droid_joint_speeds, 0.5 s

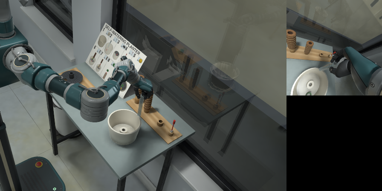R joints 111 75 -120 113 54 -64 75, 529 -353 272, 1 1 -100, 90 -43 0, 14, tips 15 32 124, 24 61 125, 6 62 125, -10 41 63, -21 40 57. Torso joints 784. Base. Camera -267 -1147 1313, 52 52 -68, 77 -62 12

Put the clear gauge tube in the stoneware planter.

[-0.06, 0.46, 0.08, 0.71, -0.24, -0.36, 0.23, 1.00, 0.000, 0.000, 0.000, 0.000, 0.000, 0.000, 0.000, 0.000, 0.000, 0.000, 0.000, 0.000, 0.000, 0.000, 0.000, 0.000, 0.000, 0.000, 0.000]
